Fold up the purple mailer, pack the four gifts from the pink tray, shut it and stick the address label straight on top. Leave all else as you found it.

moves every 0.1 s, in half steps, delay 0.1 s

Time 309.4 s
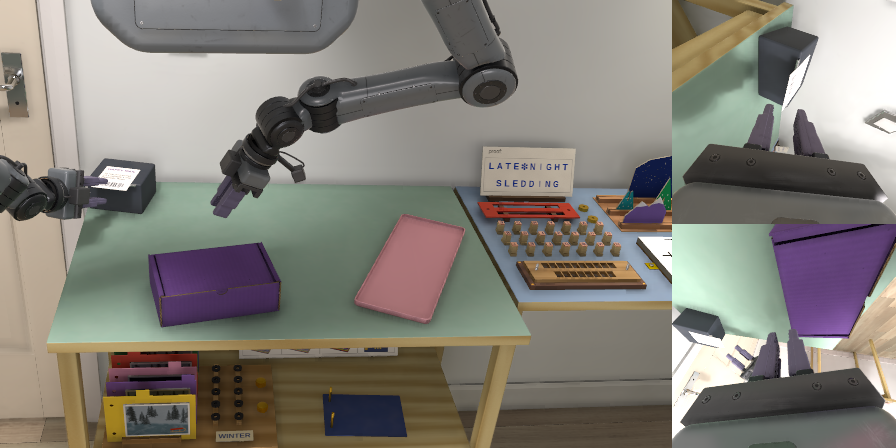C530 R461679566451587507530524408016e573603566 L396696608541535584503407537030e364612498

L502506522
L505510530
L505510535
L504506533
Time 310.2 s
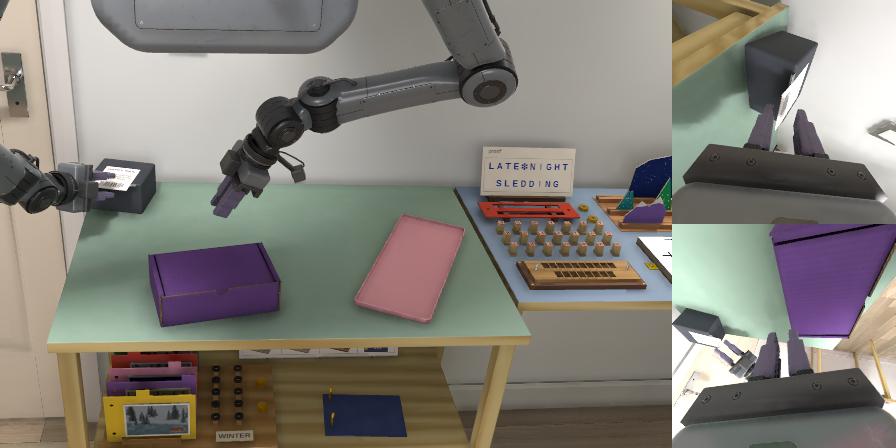C530 R461679566451587507530524408016e573603566 L397698619542535584503407537030e368615509

L499496503
hold
hold
hold
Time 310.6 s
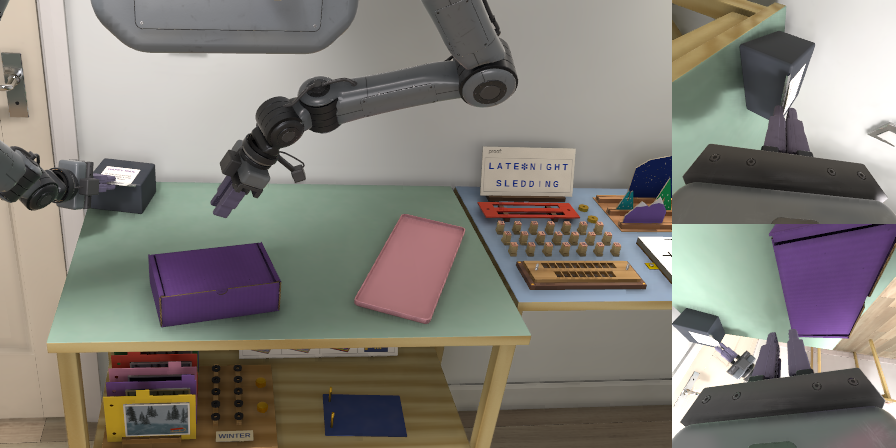C530 R461679566451587507530524408016e573603566 L397697620542535584503407537000e367615509

hold
hold
L499494498
L501488497
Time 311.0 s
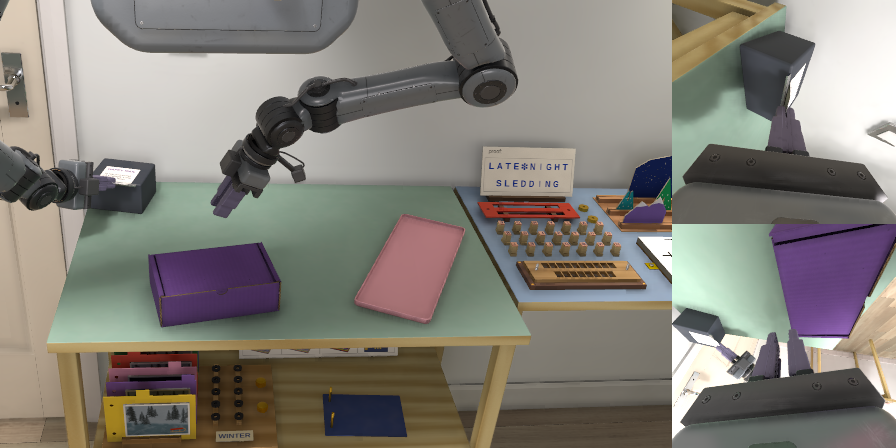C530 R461679566451587507530524408016e573603566 L397697620542535584503407537000e367614509

L500478493
L499470487
L498466485
L498468482
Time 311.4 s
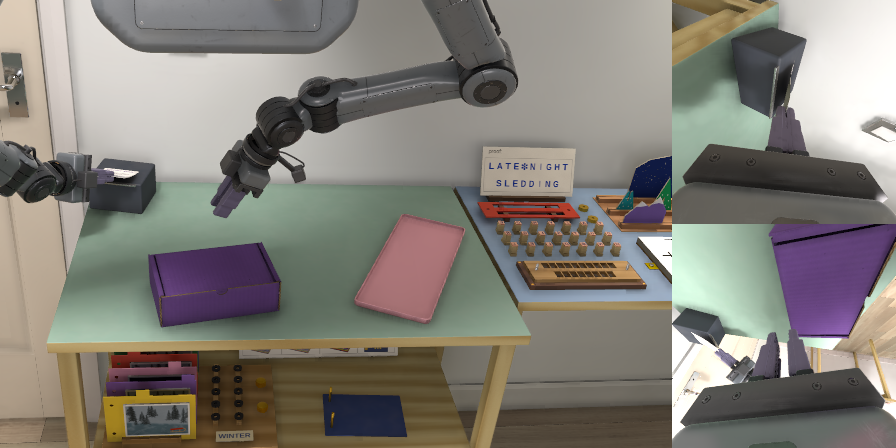C530 R461679566451587507530524408016e573603566 L397692618541535584503407537000e364613505

L498472482
L501476478
L508472467
L515470453500498500500
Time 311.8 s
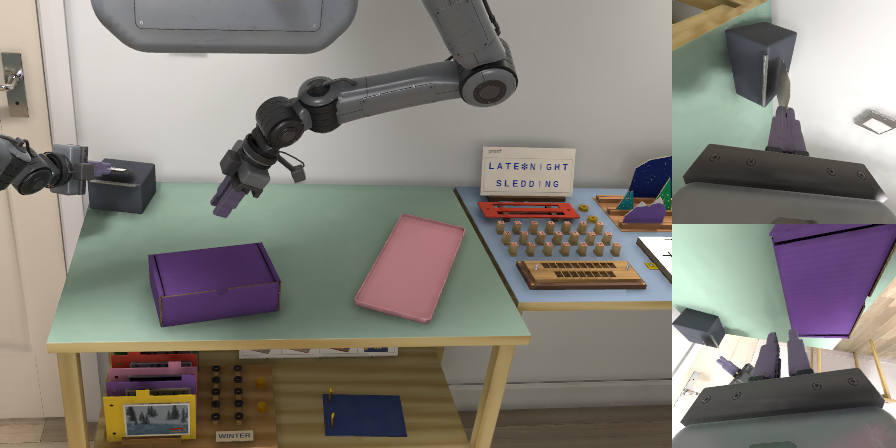C530 R461679566451587507530524408016e573603566 L397684612541535584503407537000e359609496

L534478441500494500500
L552490437500490500500
L567500434500488500500
L572504434502486499500
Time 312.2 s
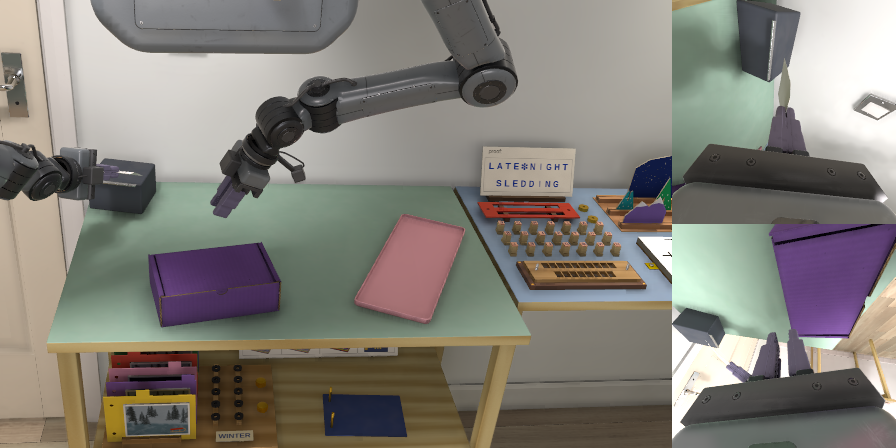C530 R461679566451587507530524408016e573603566 L407682598536536586501407538000e361608483

L573506433502486499500
L575506432500486500500
L574506434500486500500
L574506434500486500500
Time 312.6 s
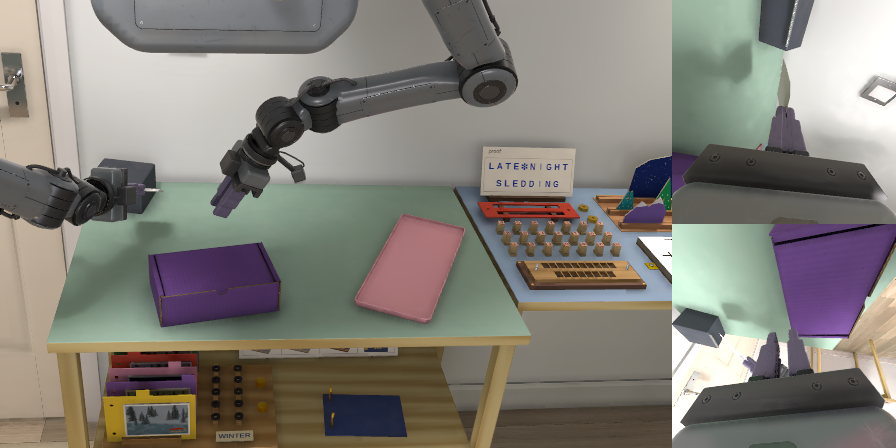C530 R461679566451587507530524408016e573603566 L422683585527535589497407537000e370610474

L573506433500486500500
L575506432500488500500
L573506433503488501500
L573506433502486499500
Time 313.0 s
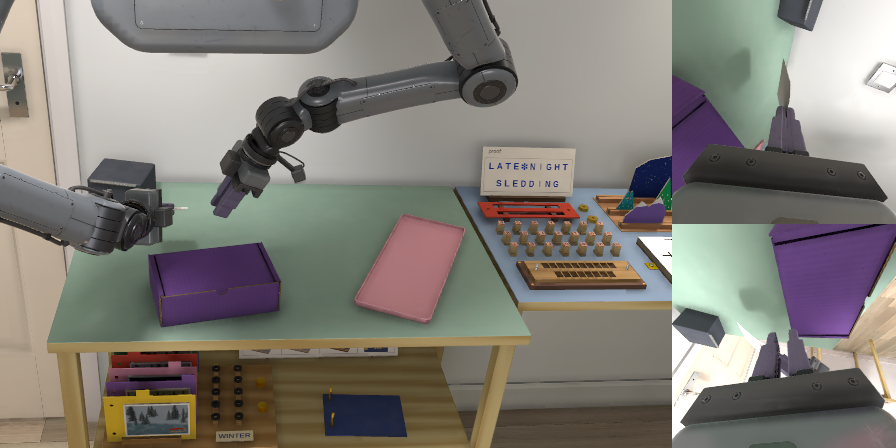C530 R461679566451587507530524408016e573603566 L440684568517535592494407536000e389611462

L573506433500486500500
L572506434500486500500
L572508434500486500500
L568510439500488500500
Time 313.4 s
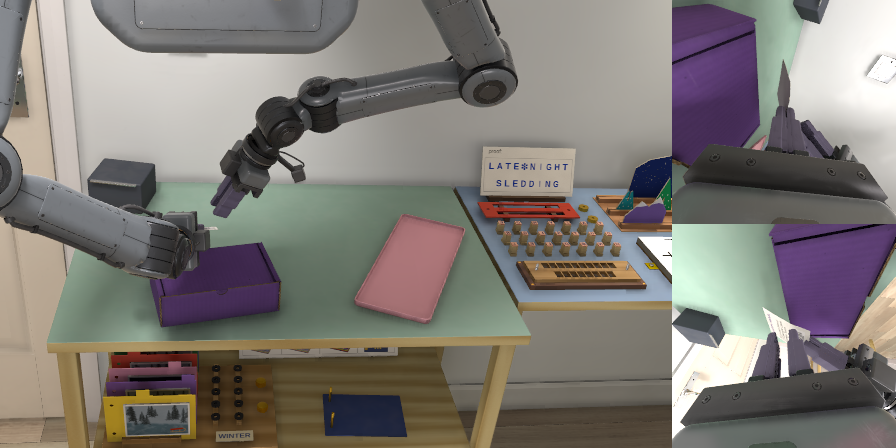C530 R461679566451587507530524408016e573603566 L454685555508535593490407536000e402610456

L545514460500492500500
L519516481
L504510495
L500504500
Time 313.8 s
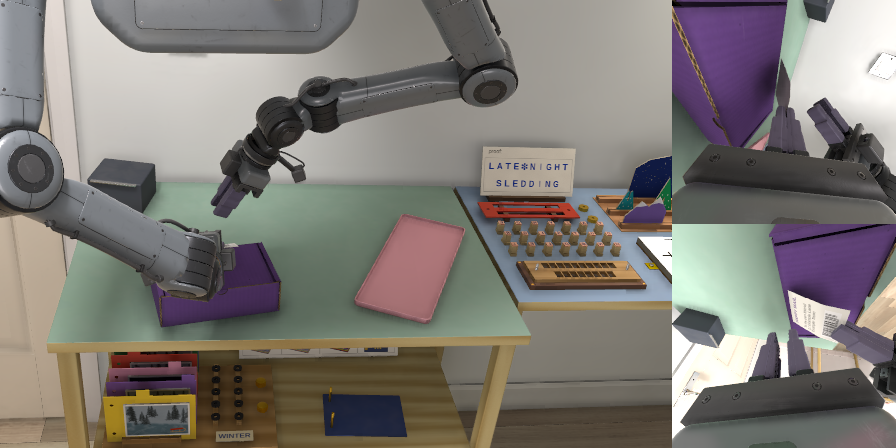C530 R461679566451587507530524408016e573603566 L463688547504535594488407535000e415608455

hold
hold
hold
hold
R500506496497500499500 L499504498
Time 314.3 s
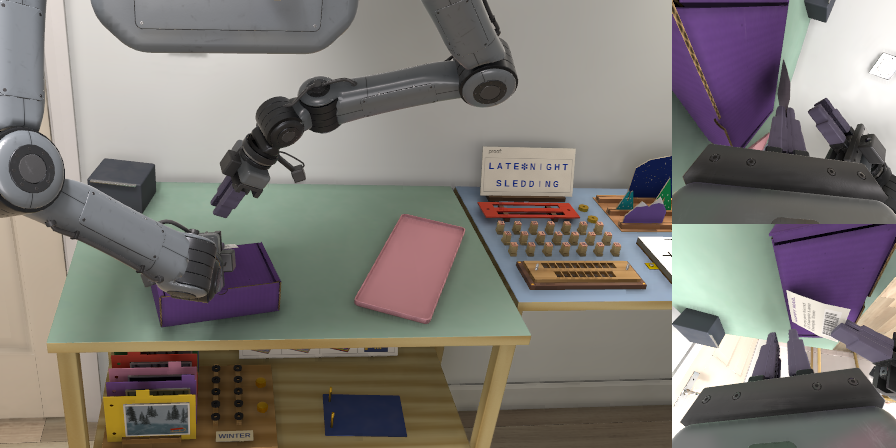C530 R461679566451587507530524408016e573603566 L463688547504535594488407535000e415608455

R496512490491498501500 L499508494500498500500
R492520484483498503500 L501514490
R491528478479498504500 L505522485
R487532472474498504500 L505528485
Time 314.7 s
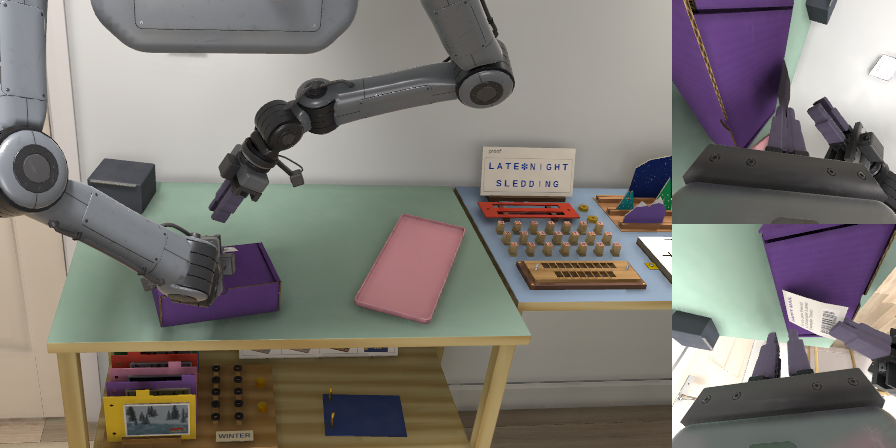C530 R460683563450587499531516406016e570604566 L463691546503535594488407535000e417609455

R486534471472498504500 L504530488
R488536474473496503500 L505528492
R490536480479498504500 L501524494
R494534487488498503500 L501514497
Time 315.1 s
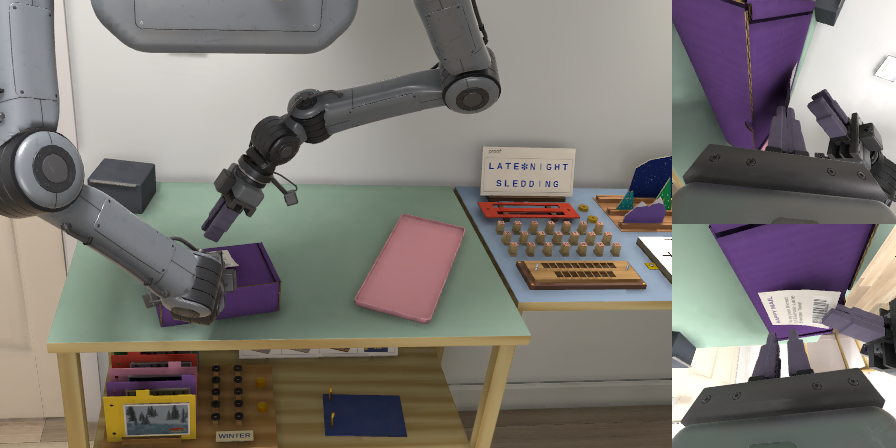C530 R457690558448583481533499405016e565608566 L464697543503535594488407535000e421610458

R497534492494498501500
R498532497
R502530499
R502522499
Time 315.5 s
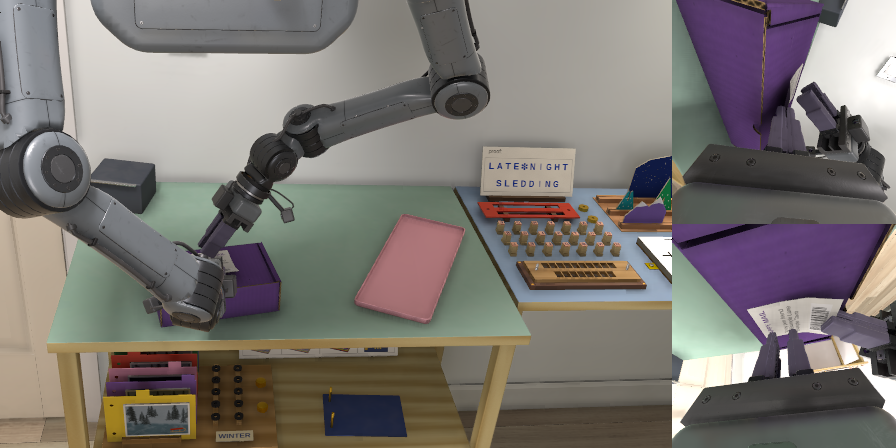C530 R456698556447581477533495406016e562610565 L464698543503535594488407535000e421610459

R500512500 L500500500500500500510
R499508498 L500496500
L500492500
hold
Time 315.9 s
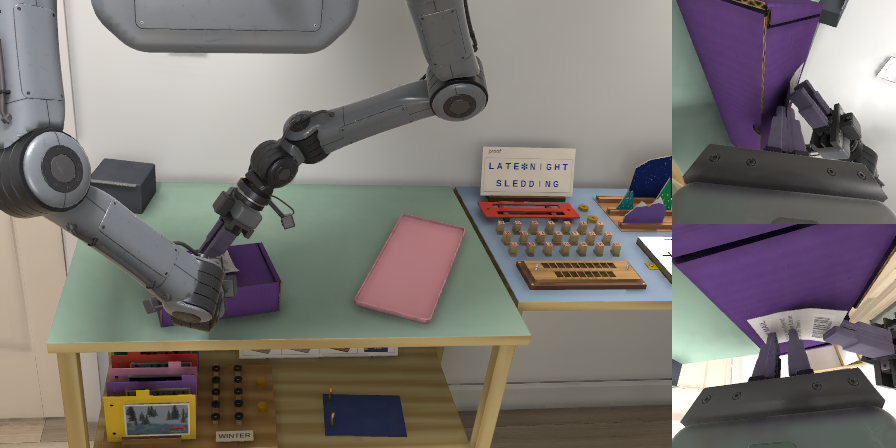C530 R456699556447581477533495406016e562610565 L464698543503535594488407535001e421610458

hold
hold
hold
hold
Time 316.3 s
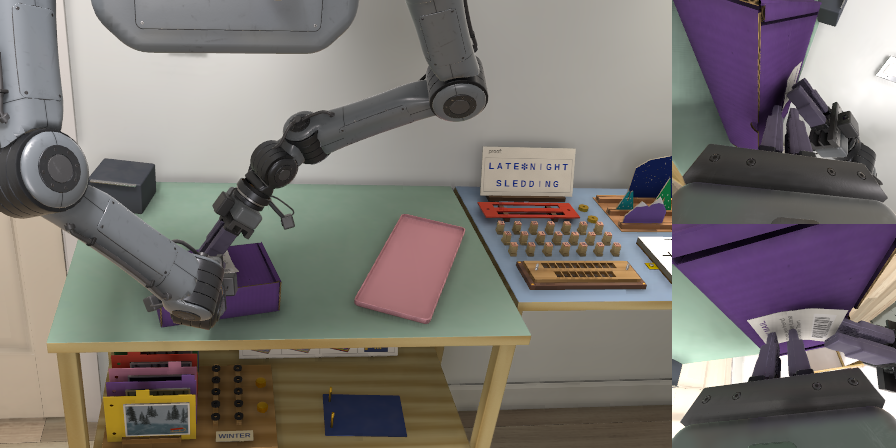C530 R456699556447581477533495406016e562610565 L464697543503535594488407535010e421610458

hold
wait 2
L497498499
hold
hold
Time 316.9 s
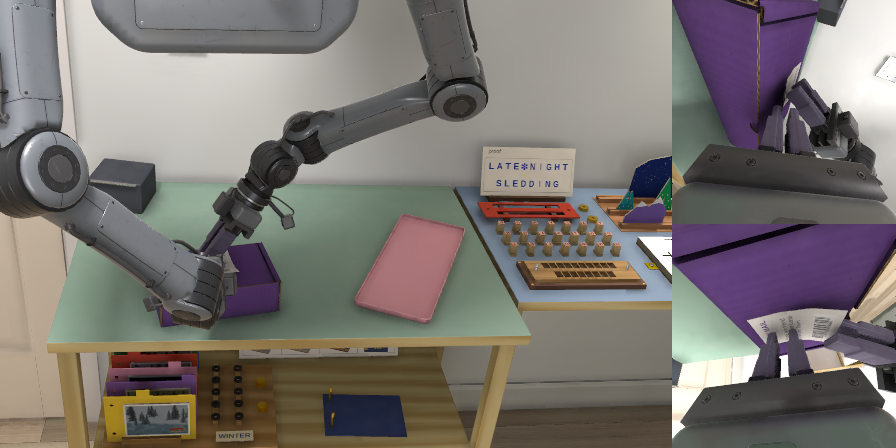C530 R456699556447581477533495406015e562610565 L464697543503535594488407535010e420610458

hold
R501506497508500502500 L499498491
R501506497518502505500 L500494481
R501506497520502506500 L499488465
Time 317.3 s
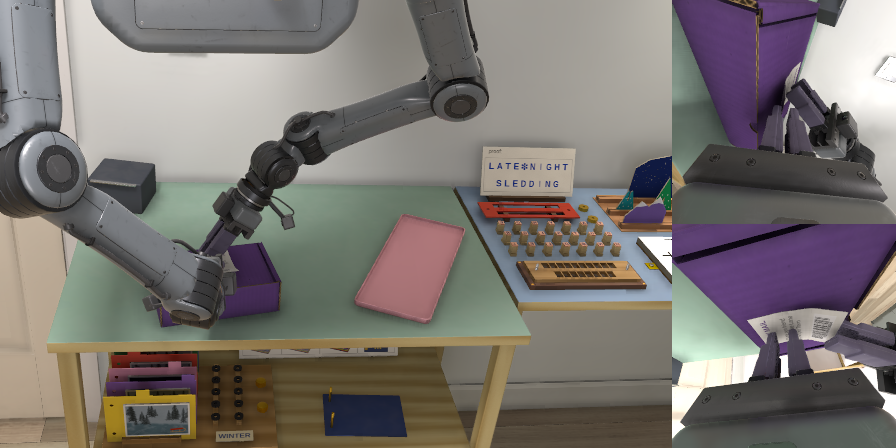C530 R456699556446582479533498406016e562610564 L464697542503535594488407535010e420610458

R501506497520500506500 L495482454500500500516
R501506497515500505500 L482472445
R501506497508500502500 L467464443
R500502496 L450458439
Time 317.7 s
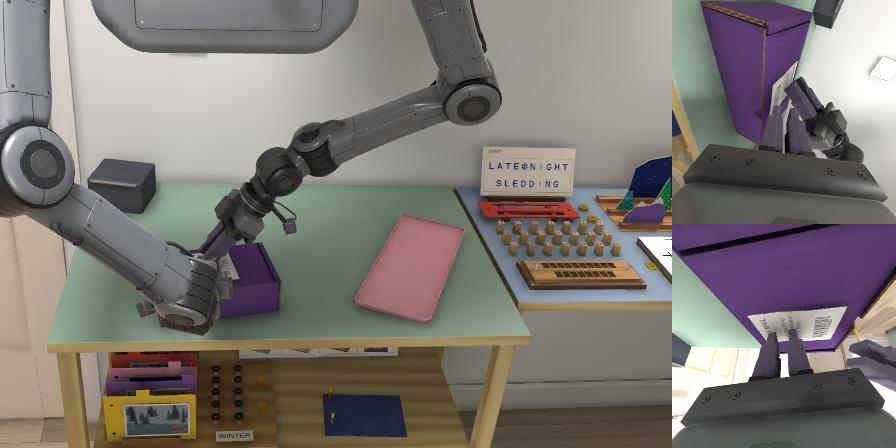C530 R457699556442581490533512406016e566610560 L462693533503535594488407535010e417605451

R500496493 L444452441500500500540
R504484483499500498500 L441450443
R509478478497500499500 L435452446
R514484465e517492494 L434456454e443448465
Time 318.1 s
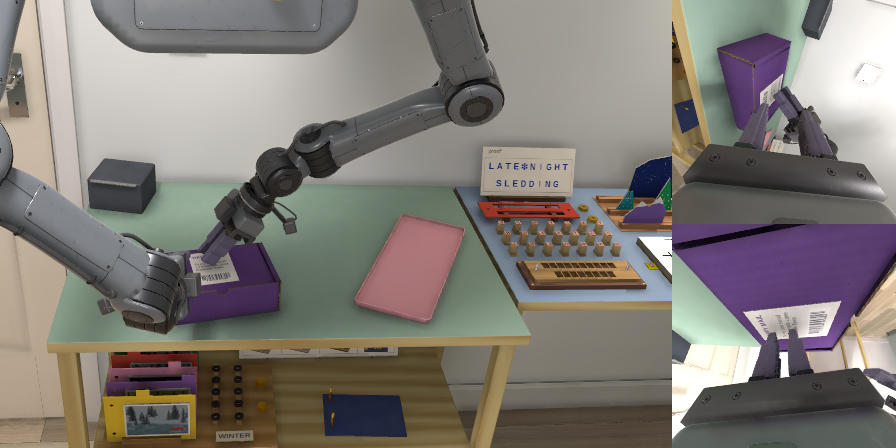C530 R457697553442581491533513406016e568609559 L449681518503536593488407536050e400593438

R516494457 L438462461e450452473
R513506464 L451474471
R508518476 L470484483
R504524488 L485492495e484496501
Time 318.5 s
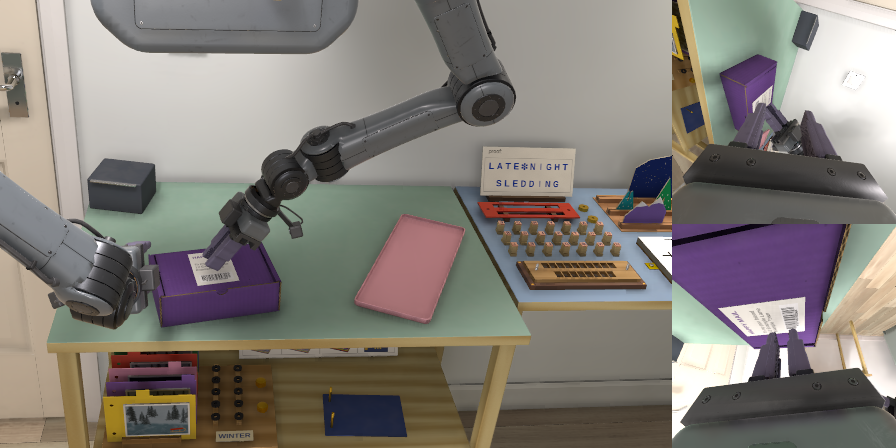C530 R460696546442581490533512406016e571608557 L437674511503536593488407536050e393585434

R501524494499500498500
R500516500493500497500
R499508503485500495500
R499508503479500492500
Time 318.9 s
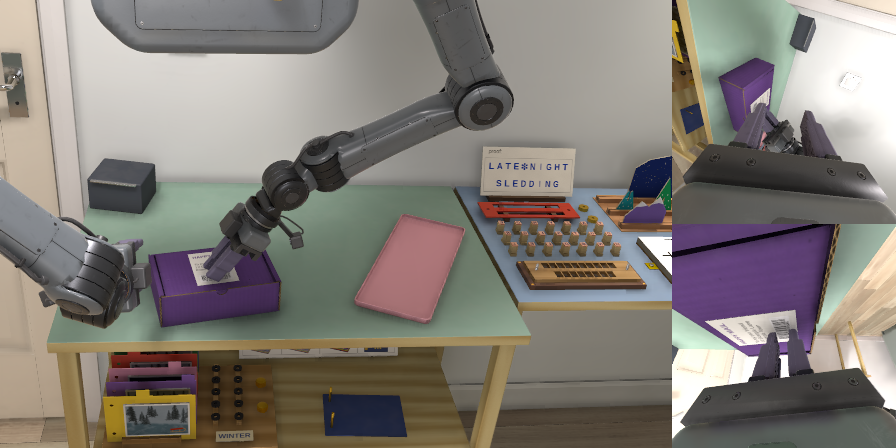C530 R460700544443581489533510406016e569609556 L436673510503535594488407535050e391585434

R499506503479500492500
R499506503487500494500
R499508503495500496500
hold
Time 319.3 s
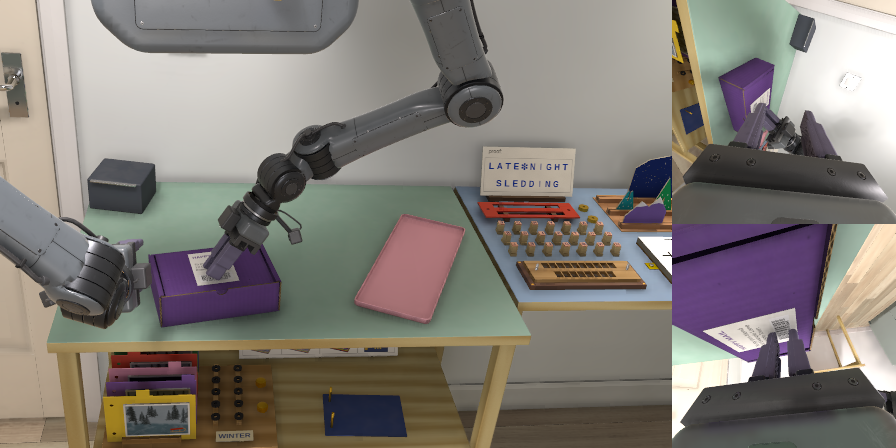C530 R460700545447581477533496406015e566610560 L436673510503535594488407535050e391585434

hold
R501500502
R501488502500500500535
R508468502
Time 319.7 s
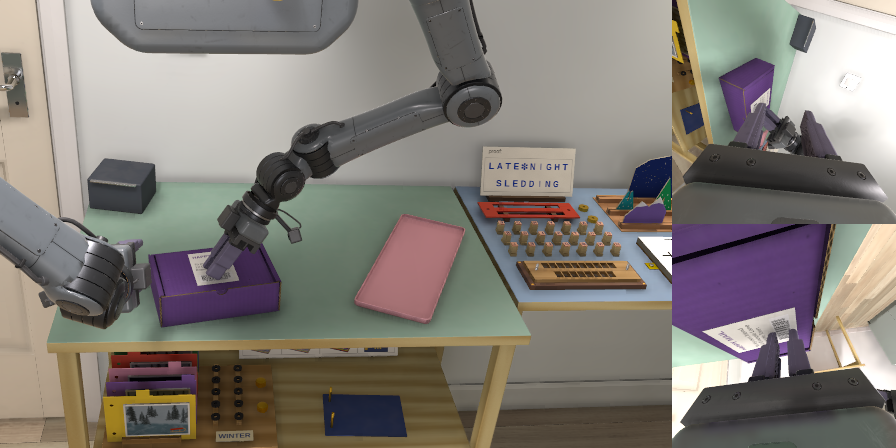C530 R460699545447582477533495406016e567610560 L435673510503535594488407535050e391585434

R521454503
R541446505503500501500
R560444505
R571446505503500501500
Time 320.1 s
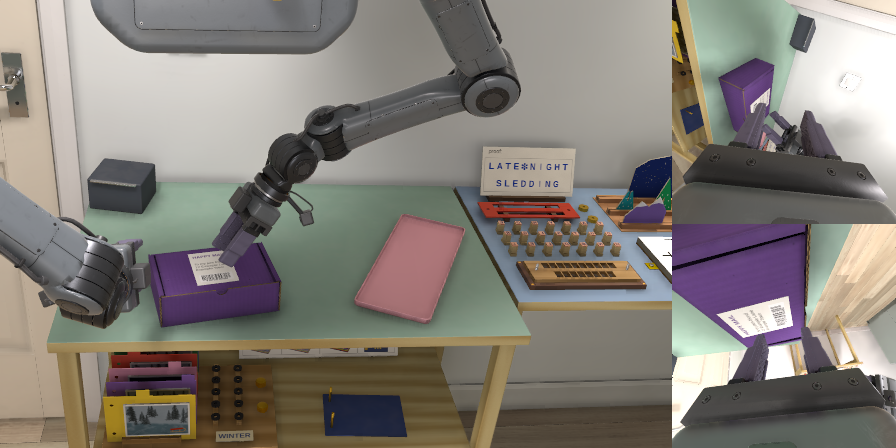C530 R469687546447582478533496406050e577602561 L436673510503535594488407535050e391585434

R575446507504500502500
R573450506504500502500
R567454505503500501500
R547466504
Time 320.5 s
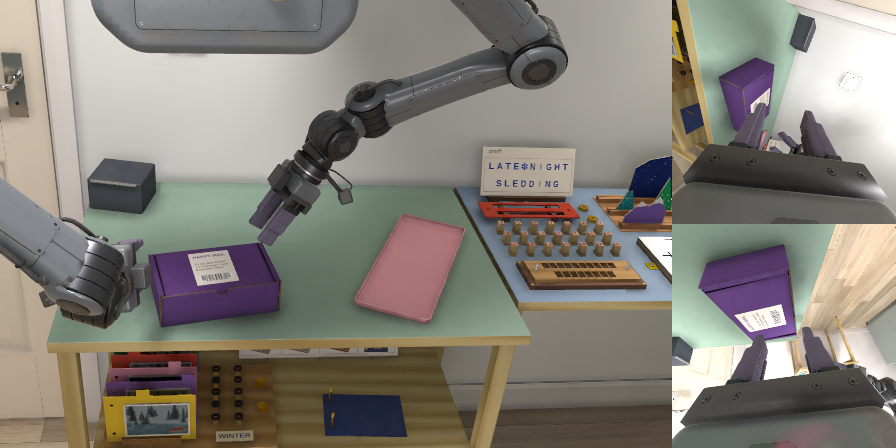C530 R483677547446582480533499406050e589591559 L436673510503535594488407535050e391585434

R528480504501500502500
R513492501
R504498500
hold
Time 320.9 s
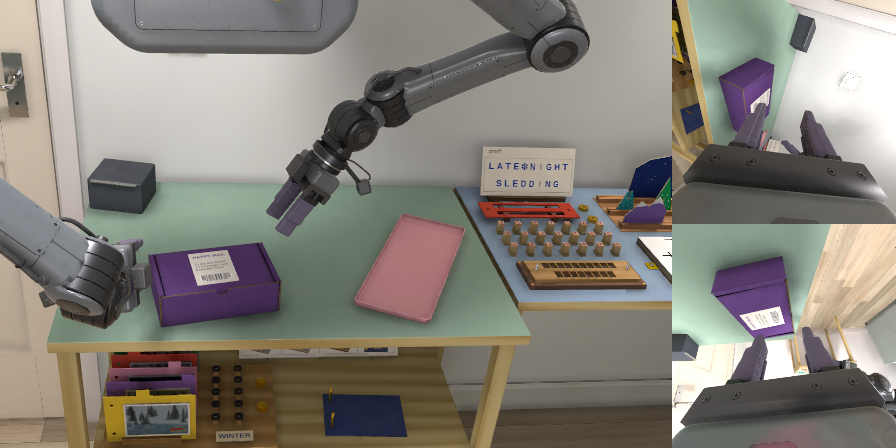C530 R489673547445582481533500406050e595583558 L436673510503535594488407535050e391585434

hold
hold
hold
hold
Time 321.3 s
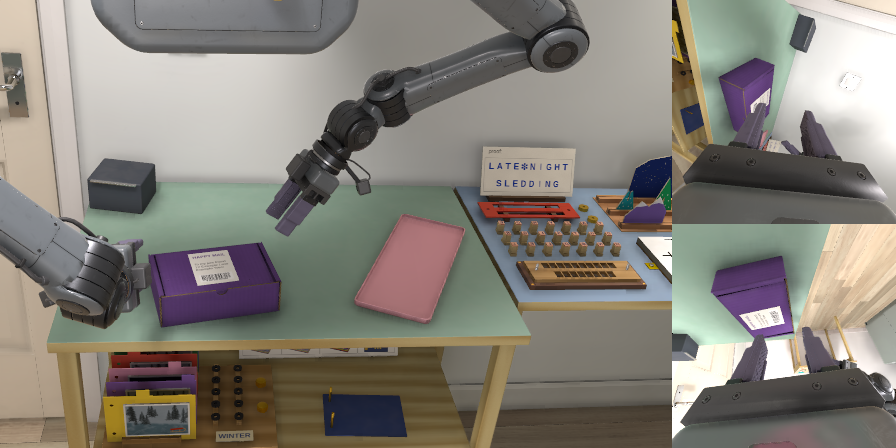C530 R489673547445582481533500406050e595583558 L436673510503535594488407535050e391585434

hold
hold
hold
hold
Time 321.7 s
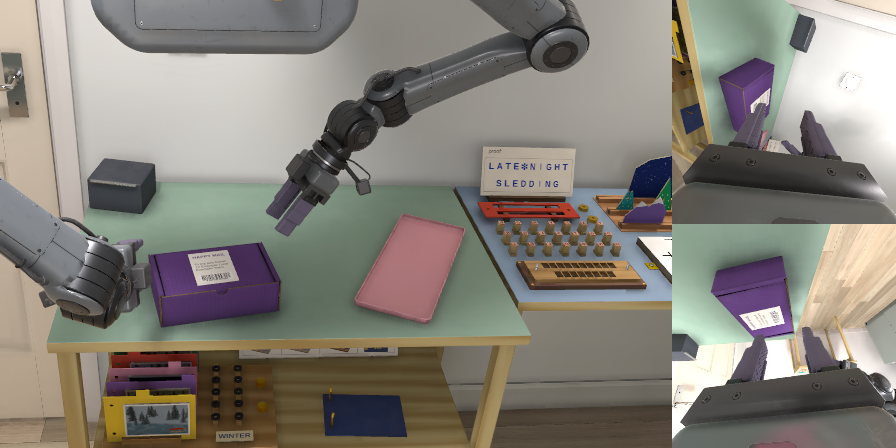C530 R489673547445582481533500406050e595583558 L436673510503535594488407535050e391585434

done
